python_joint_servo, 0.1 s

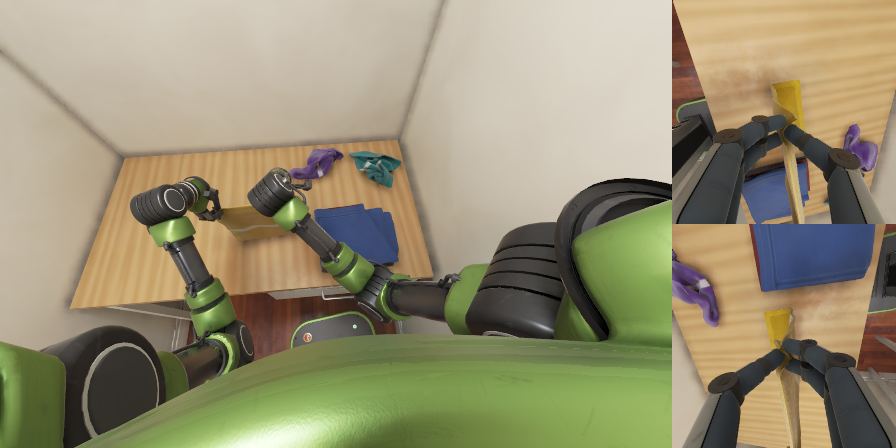R joints -42 13 111 -34 -86 -143, 507 53 1093, 16 -1 -99, -98 9 -16, 0, tips 0 -7 144, 12 7 146, -12 6 146. L joints 12 2 125 20 -82 156, 525 267 1094, 16 -2 -99, 94 -29 16, 0, tips 0 9 145, 12 -6 146, -12 -7 147. Torso joints 758. Base. Head -12 64. Camera 94 -12 1742, 43 -9 -90, -21 -98 0
right.servo_j([-0.726, 0.226, 1.938, -0.588, -1.501, -2.490])
right.gripper.move(0.000)
right.move_thumb(0.000, -0.007, 0.144)
right.move_index(0.012, 0.007, 0.146)
right.move_middle(-0.012, 0.006, 0.146)
left.servo_j([0.203, 0.034, 2.186, 0.355, -1.424, 2.722])
left.gripper.move(0.000)
left.move_thumb(0.000, 0.009, 0.145)
left.move_index(0.012, -0.006, 0.146)
left.move_middle(-0.012, -0.007, 0.147)
torso.move(0.758)
base.move(0.000, 0.000, 0.000)
head.move(-0.211, 1.116)

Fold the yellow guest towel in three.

right.servo_j([-0.758, 0.172, 1.941, -0.591, -1.498, -2.441])
right.move_thumb(0.000, 0.020, 0.127)
right.move_index(0.012, -0.015, 0.135)
right.move_middle(-0.012, -0.015, 0.135)
left.servo_j([0.216, -0.038, 2.195, 0.356, -1.402, 2.693])
left.move_thumb(0.000, -0.021, 0.126)
left.move_index(0.012, 0.017, 0.134)
left.move_middle(-0.012, 0.017, 0.133)
